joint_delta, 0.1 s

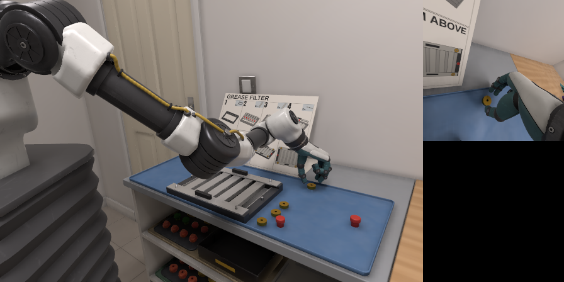R joints 15 43 62 9 -63 61, 415 -672 892, 0 0 -100, 33 -94 0, 32, tips 15 23 125, 24 70 126, 6 70 126, -10 40 66, -21 39 59. Torso joints 441. Base. Camera -397 -511 1284, 94 17 -30, 16 -98 -7

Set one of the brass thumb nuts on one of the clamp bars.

R512485464487524494501t500500500i500500500m500500500r500500500l499500499 B500500500
